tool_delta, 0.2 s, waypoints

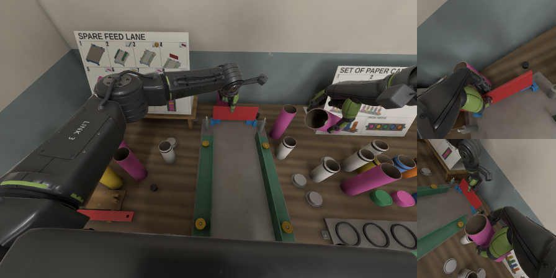R 306 311 282, 0 100 0, -37 0 93, 47, tips 15 13 124, 24 75 125, 6 77 125, -10 43 56, -22 42 51. L 103 474 496, 11 99 -10, -1 -10 -99, 1, tips 14 -37 124, 23 -53 125, 5 -53 125, -10 -43 56, -22 -42 51. Base. Head 3 55. Camera 607, 0 82 57, 100 0 0

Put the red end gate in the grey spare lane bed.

R500500500500500500485t501518497i499491498m500491498r500500500l501500500 L499500505500501500499t502484494i498509496m500509495r500500500l501501501 B500500500
